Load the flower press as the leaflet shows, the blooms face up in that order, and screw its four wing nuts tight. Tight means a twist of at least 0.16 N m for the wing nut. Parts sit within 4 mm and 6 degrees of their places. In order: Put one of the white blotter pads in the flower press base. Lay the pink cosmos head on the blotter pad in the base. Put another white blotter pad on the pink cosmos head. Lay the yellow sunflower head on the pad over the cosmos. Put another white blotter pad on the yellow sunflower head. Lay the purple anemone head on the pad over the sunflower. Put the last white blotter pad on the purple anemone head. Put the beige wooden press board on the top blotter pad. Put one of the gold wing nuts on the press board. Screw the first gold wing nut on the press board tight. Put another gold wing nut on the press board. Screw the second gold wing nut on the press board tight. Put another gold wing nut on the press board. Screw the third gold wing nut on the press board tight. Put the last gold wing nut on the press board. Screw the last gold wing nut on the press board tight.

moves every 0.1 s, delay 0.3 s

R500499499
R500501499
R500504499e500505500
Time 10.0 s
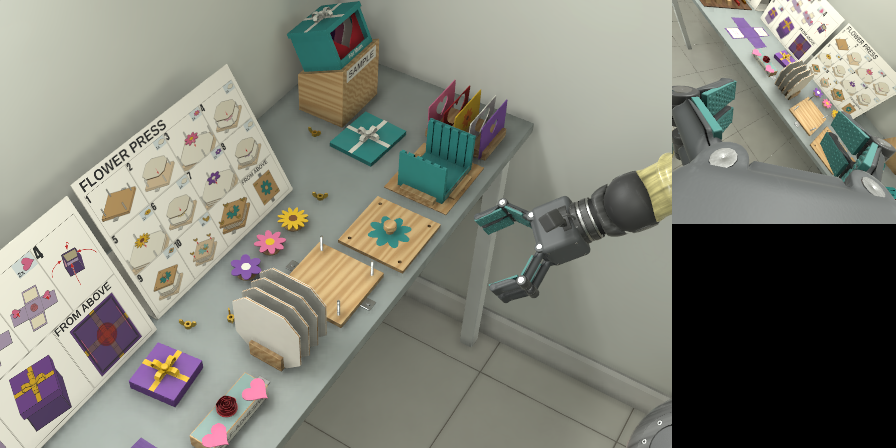C546 R560758484416554500489483598112e670633443

R499509500e500510500
R499514500e499514500
R500518500e500518500
R500522499e501522501
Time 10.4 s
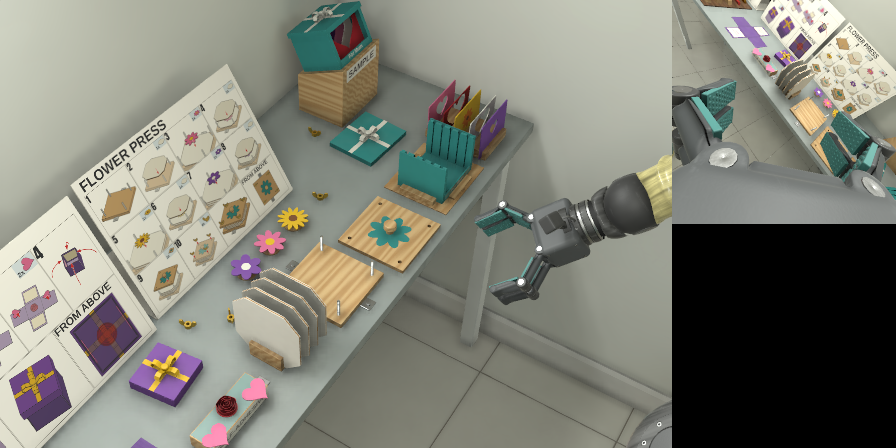C546 R560760484416554500489483598112e670634443

R500525499e502526503
R500523500e501524502
R500520500e500520500
R500519499e500519499
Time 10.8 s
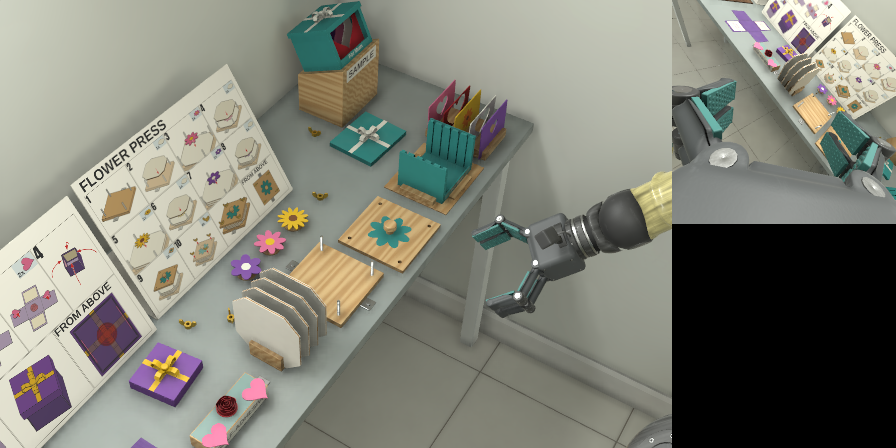C546 R560769484416554500489483598112e670642443

R500520499e500520500
R500519499e500519499
R500520500e500520499
R500521500e500521500
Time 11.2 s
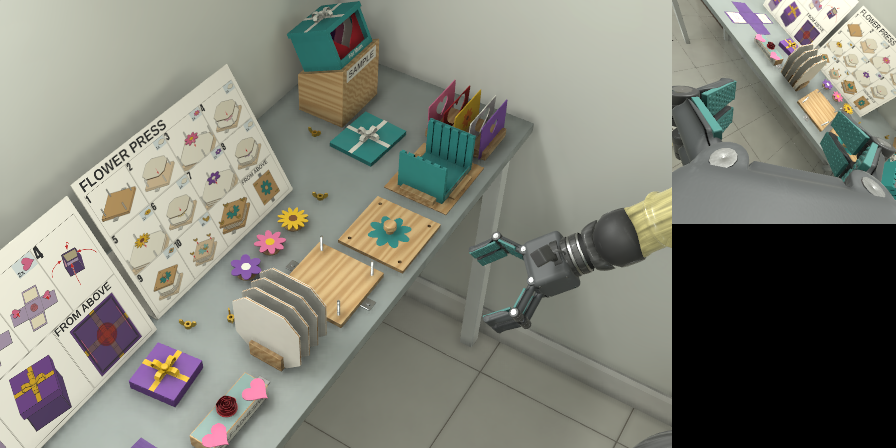C546 R560778484416554500489483598112e671652443

R500520499e500520500
R500520499e500520500
R500520499e500520500
R500519499e500519499
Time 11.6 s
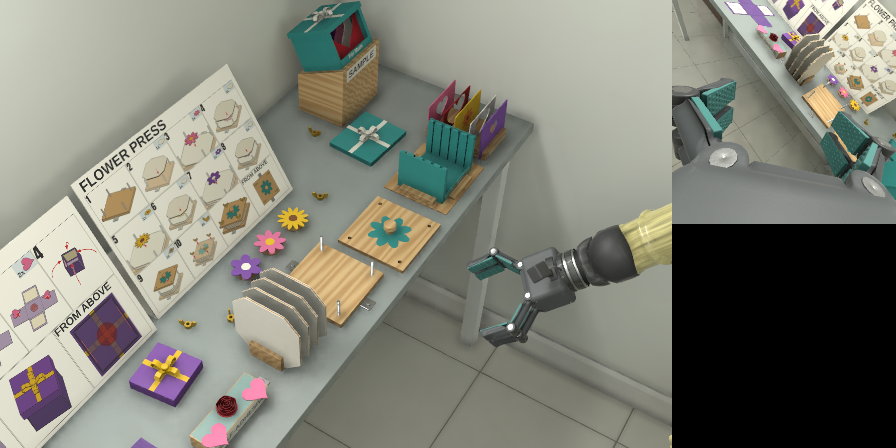C546 R560788484416554500489483598112e671663443

R500519500e500520499
R500520500e500521500
R500521499e500521501
R500519499e500519500
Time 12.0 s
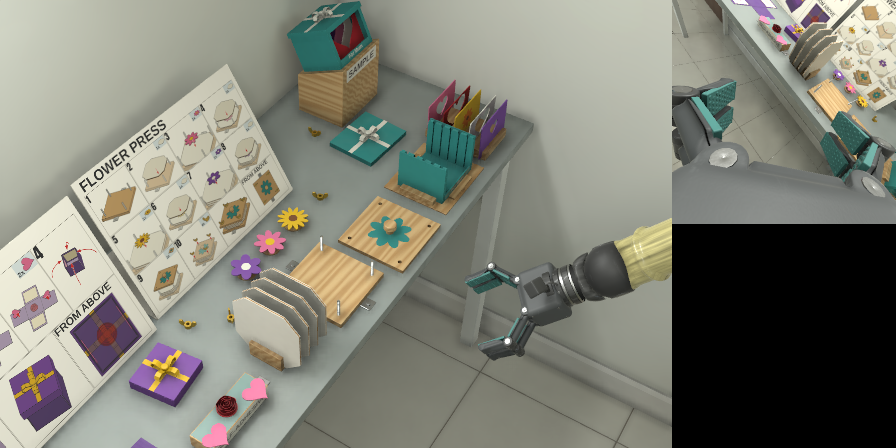C546 R560796484416554500489483598112e671669443

R500518499e500519499
R500519500e500520500
R499519500e500520500
R500520500e500520500
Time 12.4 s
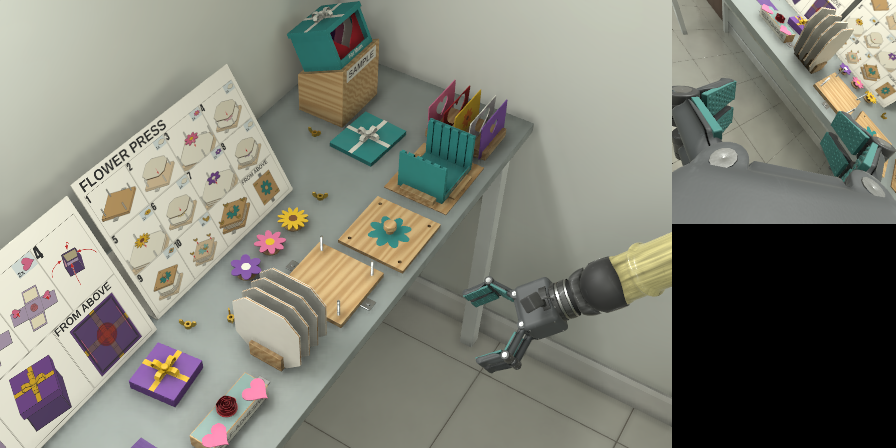C546 R560806484416554500489483598112e671680443

R500520499e500520500
R500519499e500519500
R500517499e499517499
R500513500e498514497
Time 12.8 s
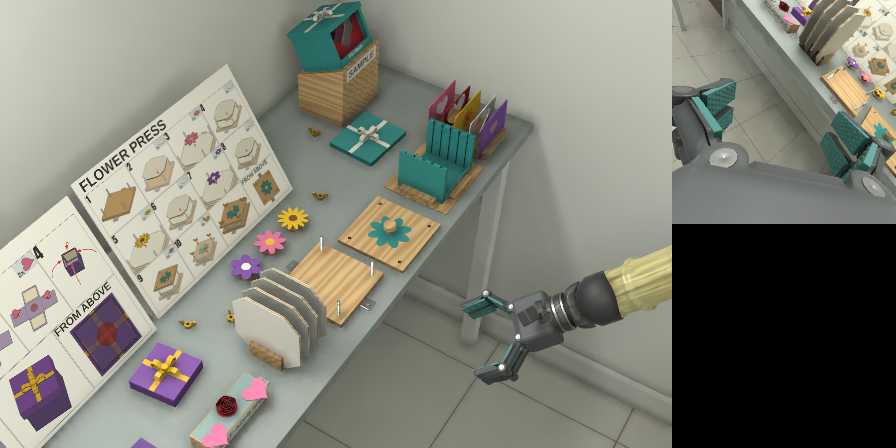C546 R560814485416554500489483598112e671687443

R500508499e499510497
R499503499e500504499
hold
hold
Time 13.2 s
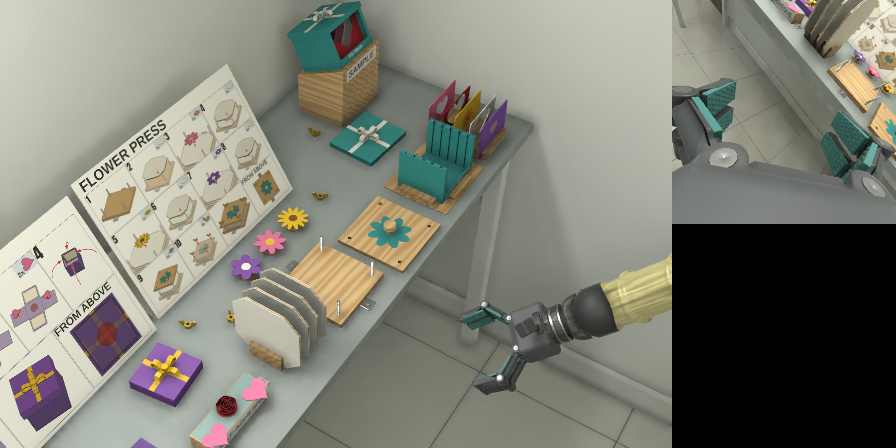C546 R560821484416554500489483598112e670695442

hold
hold
R490492501499504499460
R478483503498508498460
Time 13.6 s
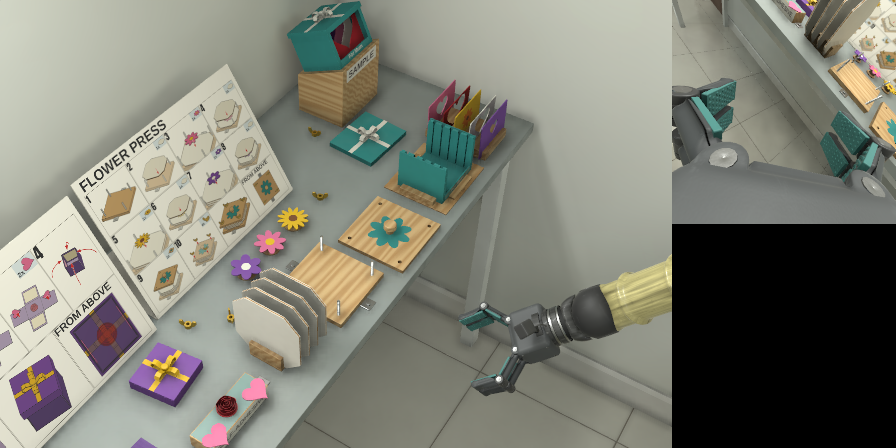C546 R560821484416554500489483598112e670695443

R467475504496511497460
R461470506495514496460
R458468507496515496460
R458468507496516496460
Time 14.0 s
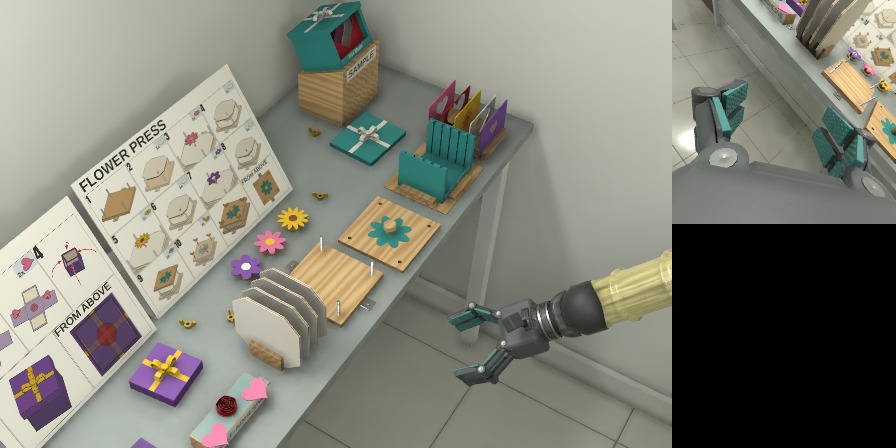C546 R553816485417556505497486599081e670695442

R457470507495516496480
R454473507495517495500
R452477507495518495500
R452479507495518496500
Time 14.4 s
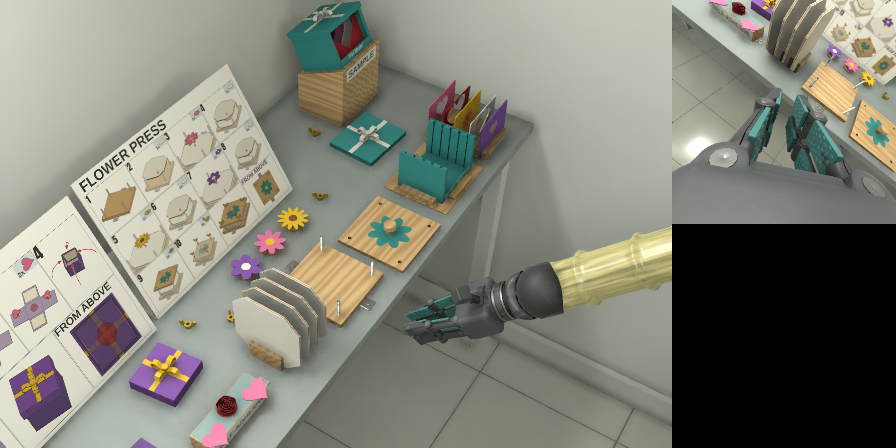C546 R533801489425563520521493598014e666692444

R456481507495516497500e476528535
R460484506496514497500e470517530
R470488504497511497500
R481491501498507499500
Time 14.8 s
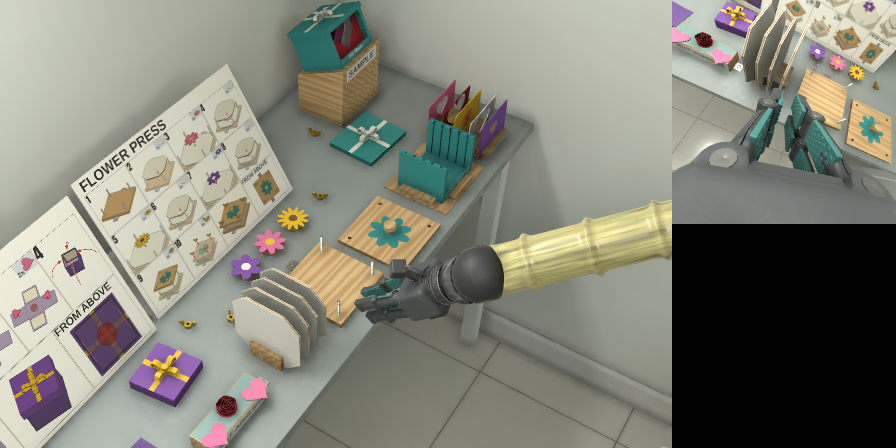C546 R515793491435569532542498591015e662701454

R491494500500503500500
hold
hold
hold
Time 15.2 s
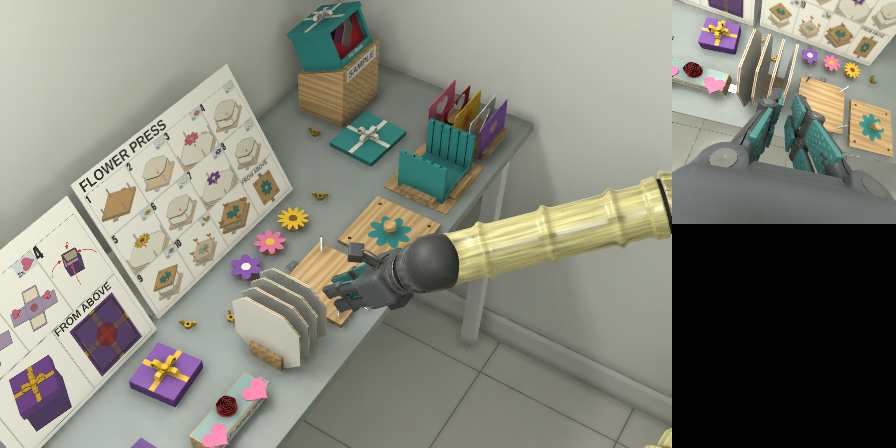C546 R504789493443573537554500584015e651707464

hold
hold
hold
R500499499
hold
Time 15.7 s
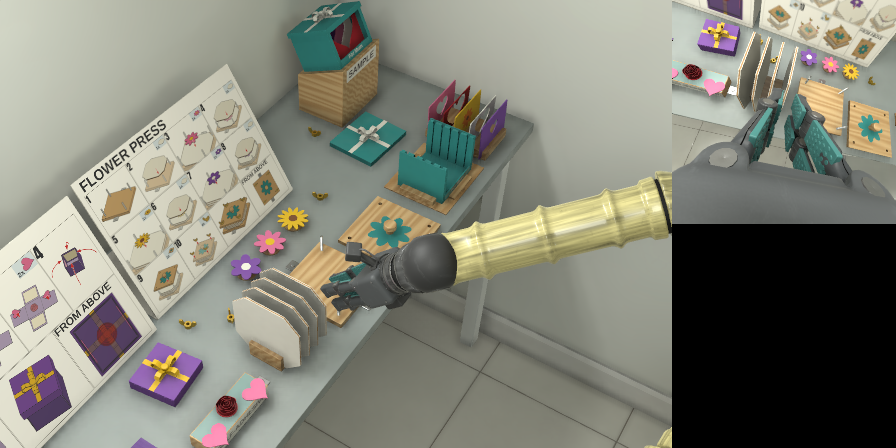C546 R504789493443573537554500584015e650707465

hold
R500500499
hold
R499506500
R499517501e495507507
R498527502e493511510
R498532502e492516512
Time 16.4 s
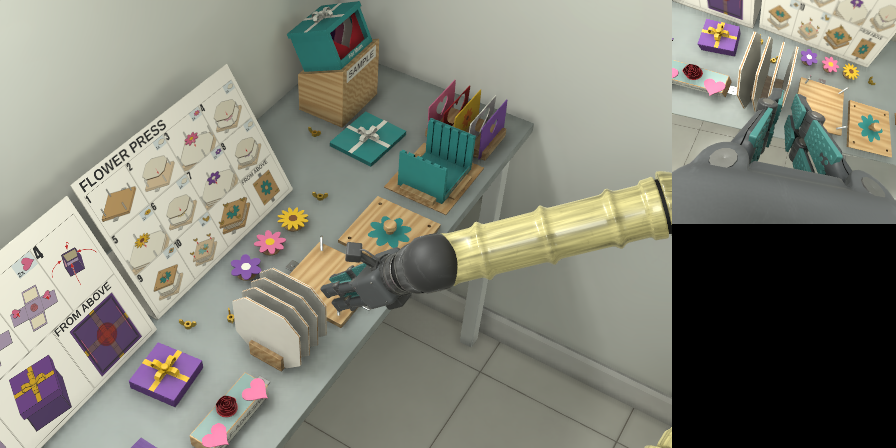C546 R504789493443573537554500584015e650707465

R496529503e491517512
R493521504
R491515505
R491511505
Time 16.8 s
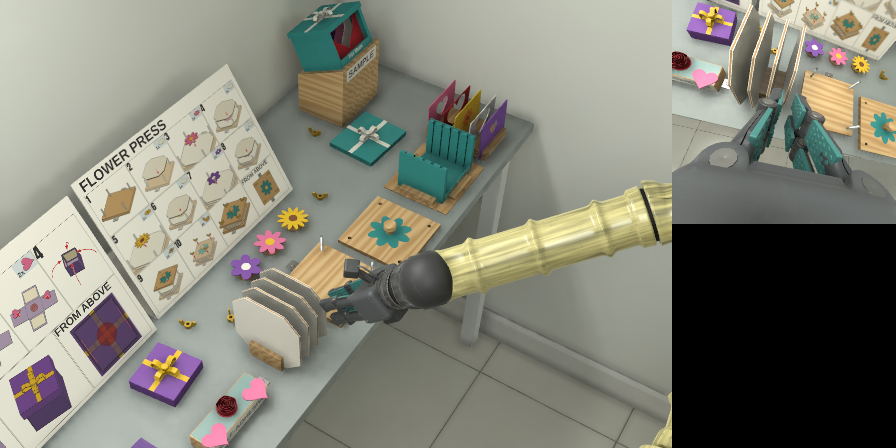C546 R503801494443573537554500584015e648712469

R494507503
hold
hold
hold
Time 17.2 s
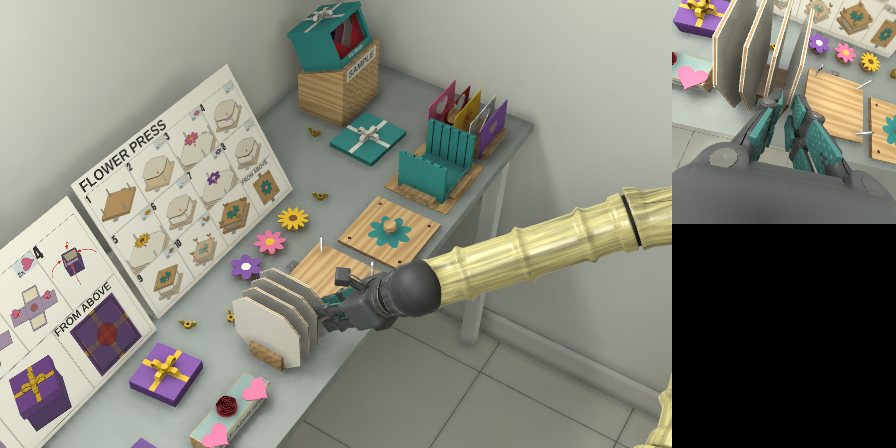C546 R499807497443573537554500584015e644718473

hold
hold
R500499500500500500486
R500500500
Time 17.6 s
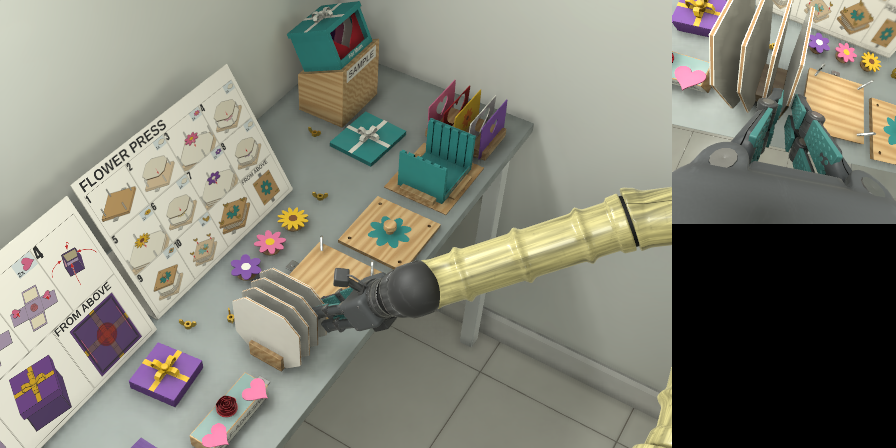C546 R499808497443573537554500584015e643719474

hold
hold
R500497499
R500485499e501489495
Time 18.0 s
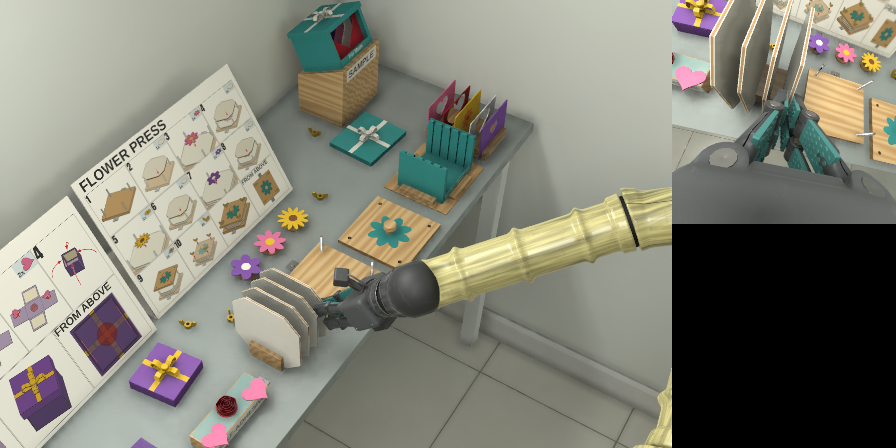C546 R499808497443573537554500584003e643719474

R500472501498500500500
R504467505492501504500
R508470510487501508500
R510483515483501510500
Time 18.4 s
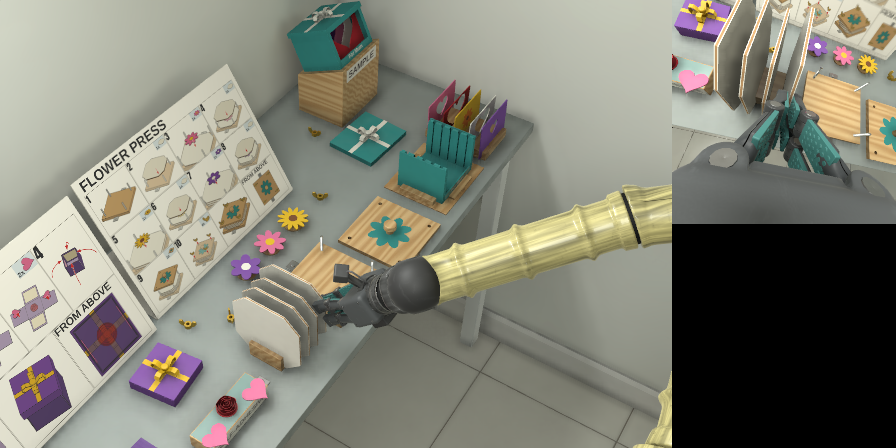C546 R499802497443573536554501584003e644715472

R510499517481501511500
R509508518482502511500e517518499
R509509516484502510500e517527502
R508507512486501509500e518536504
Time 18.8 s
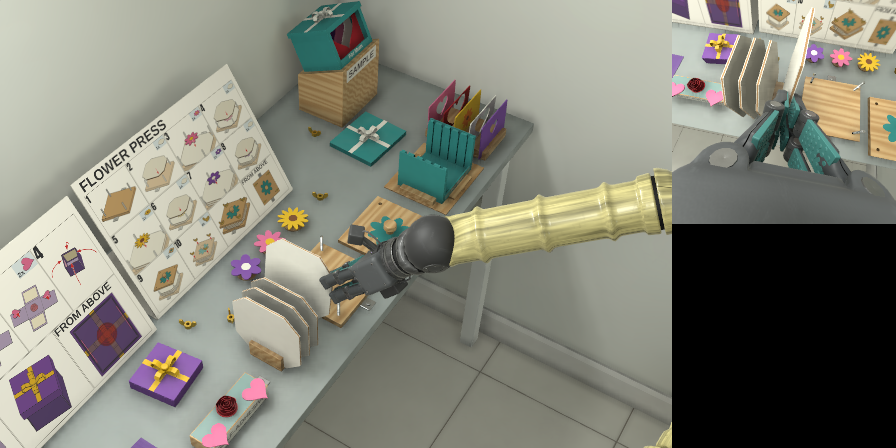C546 R502794501435573523554523581003e650711467

R506506509487501508500e516541505
R506505508488501507500
R506506507487501507500
R506506508487501508500
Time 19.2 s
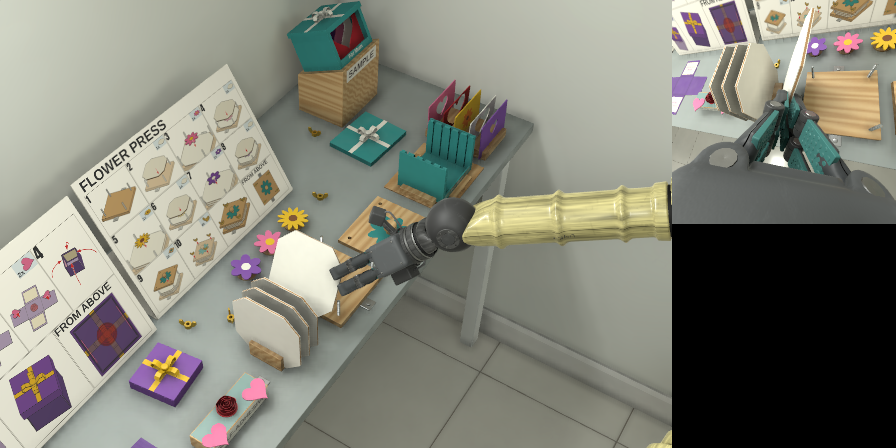C546 R506798509426566507551549571003e657722467

R507506509487501508500
R508507510485501508500
R508508511484501509500
R508509512483502511500e503545502
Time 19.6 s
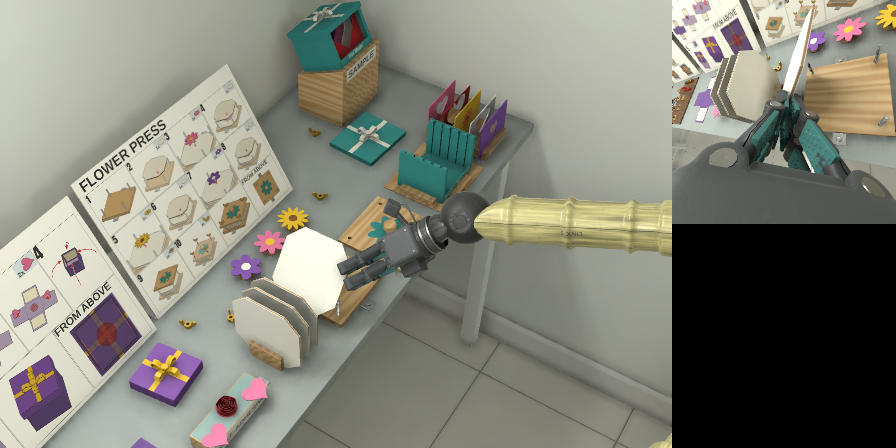C546 R509801514419558496545568558003e664739468

R509509515481502511500e500543503
R510510516481502511500e496543503
R509509514483501510500
R508507511487501508500
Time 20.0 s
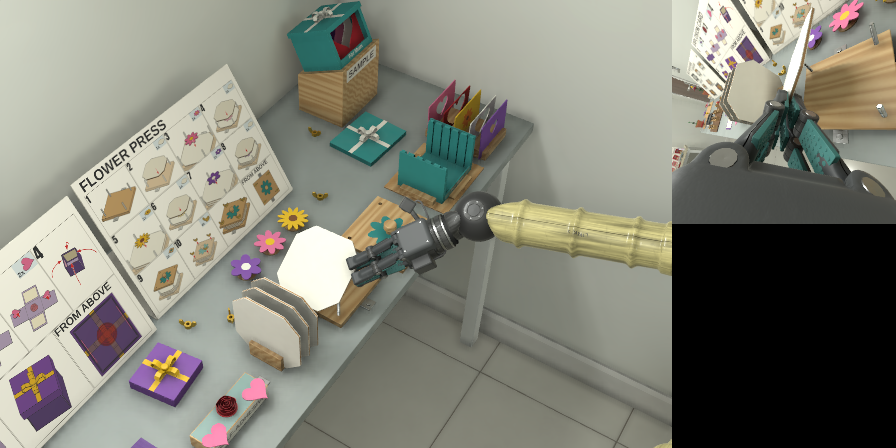C546 R514806521410541484534588534003e668759468

R507506509488501507500e494535501
R505505507489501506500e493540500
R504504505491501505500e492538500
R502503503495501503500e491527502
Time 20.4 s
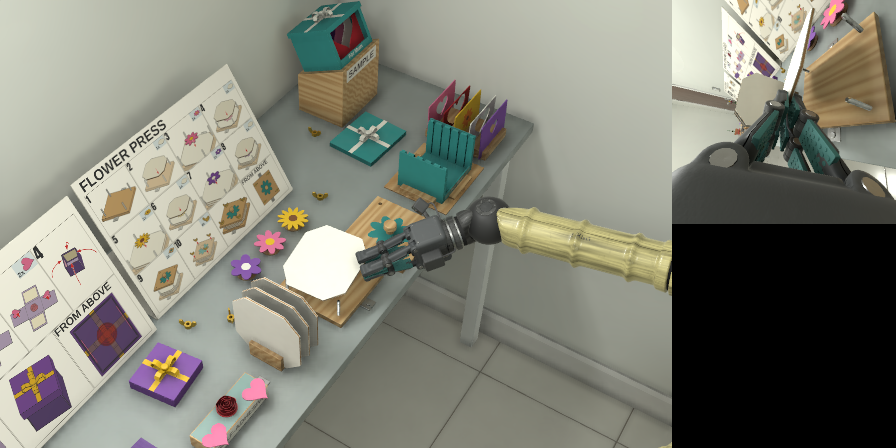C546 R517809527406526478523596515003e668769468

hold
R500499497500500500500
hold
hold
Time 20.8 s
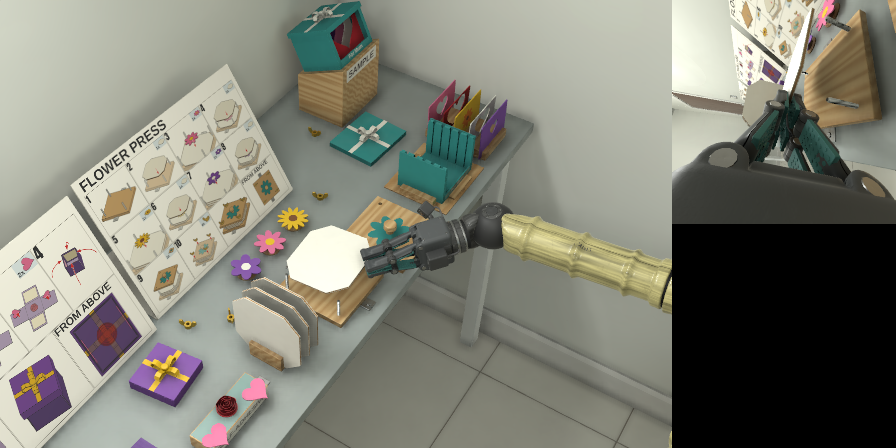C546 R519811530404517477517598504003e668782466

hold
hold
hold
hold
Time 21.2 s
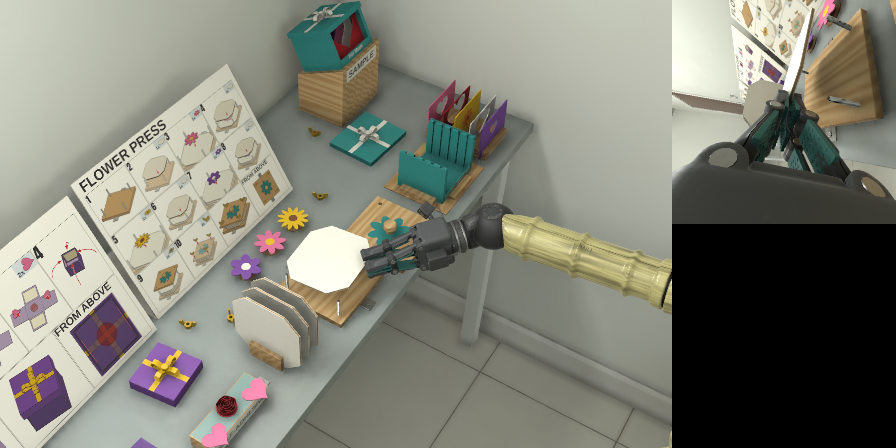C546 R519811530404517477517598504003e668782466

hold
hold
hold
R500501500
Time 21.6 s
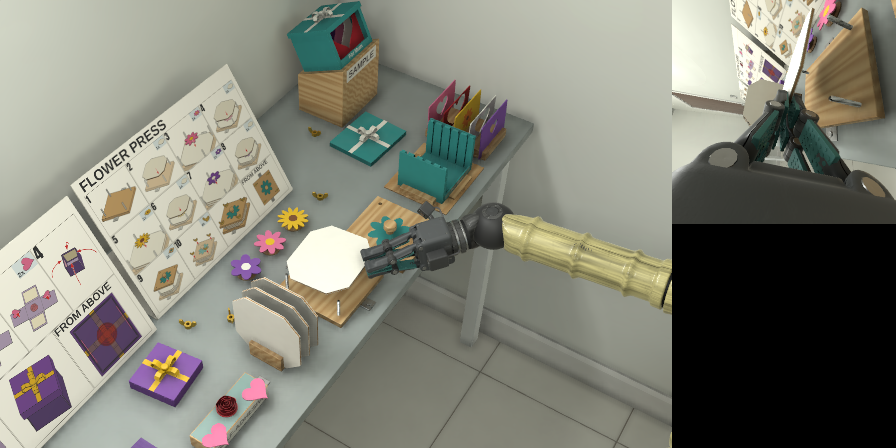C546 R519810529404518477517598504003e668782466

hold
hold
R500502499
R500506499499500501500
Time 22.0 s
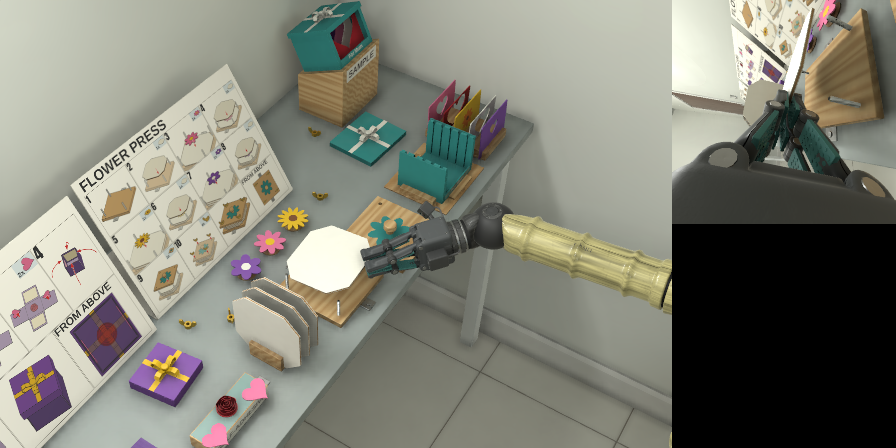C546 R519811530404517477517598504003e668782466

R500511499e489521503
R500515499e489528501
R499516499e488529501
R499516499e488530500
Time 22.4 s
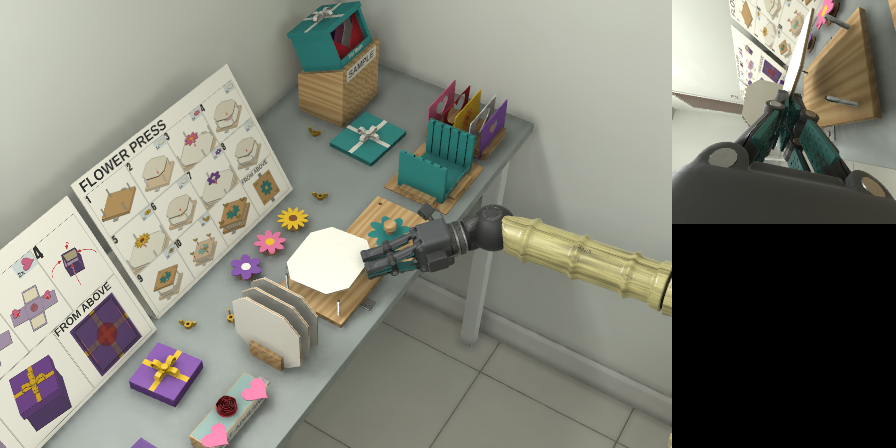C546 R519812530404517476516599503003e668783466

R499515499e489528499
R500514498e488526500
R500513498e489522500
hold
